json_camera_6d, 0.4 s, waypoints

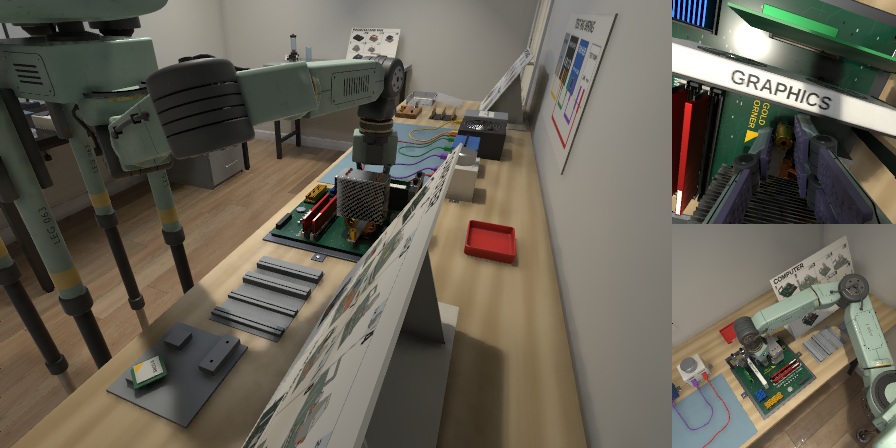R 73 -46 772, -2 88 47, 99 7 -8, 19. Base. Camera 410, 1 -86 -51
{"arm": {"position": [0.073, -0.046, 0.772], "rotation": [0.099, -0.466, 0.879, 0.995, 0.067, -0.077], "gripper": 0.019}, "base": [0.000, 0.000, 0.000]}

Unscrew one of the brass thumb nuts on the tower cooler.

{"arm": {"position": [0.073, -0.046, 0.772], "rotation": [0.806, -0.261, 0.530, 0.591, 0.386, -0.708], "gripper": 0.008}, "base": [0.000, 0.000, 0.000]}
